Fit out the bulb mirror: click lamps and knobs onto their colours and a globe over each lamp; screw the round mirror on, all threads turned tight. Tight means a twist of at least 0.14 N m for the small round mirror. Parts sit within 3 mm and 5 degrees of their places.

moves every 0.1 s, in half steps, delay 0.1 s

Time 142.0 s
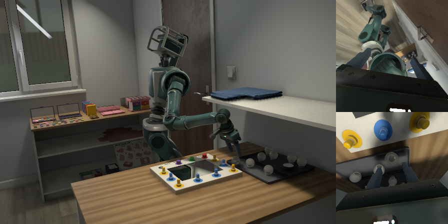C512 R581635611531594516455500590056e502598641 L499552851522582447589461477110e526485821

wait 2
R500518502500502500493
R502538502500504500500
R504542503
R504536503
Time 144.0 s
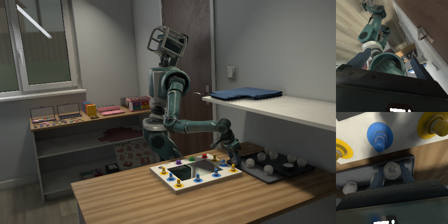C512 R582648611531594515457500590043e502602644 L499552851522582447589461477110e526485821

R500464500
R502468500
R502480500
R500492502
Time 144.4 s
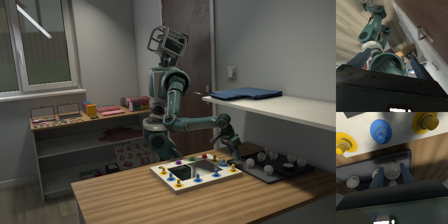C512 R582641611531594515457500590043e502600642 L499552851522582447589461477110e526485821

hold
hold
hold
R498478498
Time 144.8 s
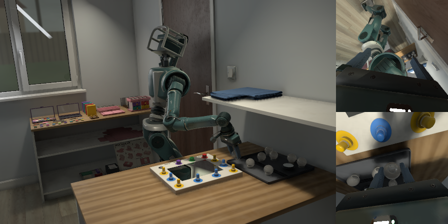C512 R582640612531594515457500590043e502600642 L499552851522582447589461477110e526485821

R488454496498500502500
R449450489495500509500
R408462479492500517500
R387480474491500523500
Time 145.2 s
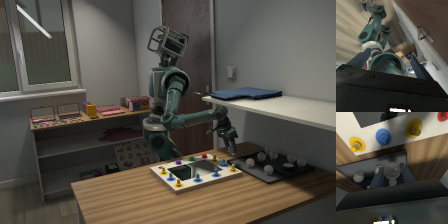C512 R574631610527596512457501590043e499597641 L499552851522582447589461477110e526485821

R375492470490500525500
R371496470490500525500
R371498470488500525500
R371498470488500527500
